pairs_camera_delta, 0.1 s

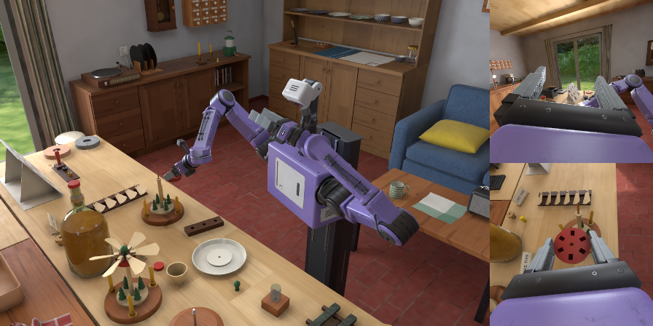R -302 45 1737, -63 38 67, 55 -40 74, 66. L 48 -156 1327, -82 -51 26, 40 -18 90, 94. Base. Camera 1852, -1 -88 -47

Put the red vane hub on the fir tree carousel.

R: position x=-6 y=-12 z=+18 rotation rx=+0.0 ry=+4.4 rz=+2.3 grip=-5 | L: position x=+0 y=+0 z=+0 | base forward=+0 left=+0 turn_left=+0.0
